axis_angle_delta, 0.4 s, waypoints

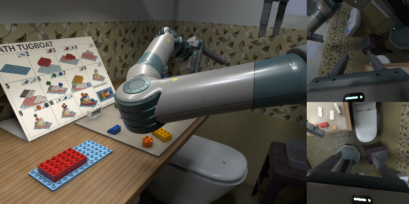R 407 -168 322, 0 0 -100, 0 -100 0, 128. L 466 60 178, -37 -82 -44, -30 55 -78, 74. Camera 32 829 385, 66 -65 -38, -68 -73 5

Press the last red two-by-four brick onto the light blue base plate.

right position: 0.0 0.0 0.0; rotation: 0.80 -0.59 0.08 0.1
left position: 0.8 2.2 -5.7; rotation: 0.97 -0.24 -0.07 30.1
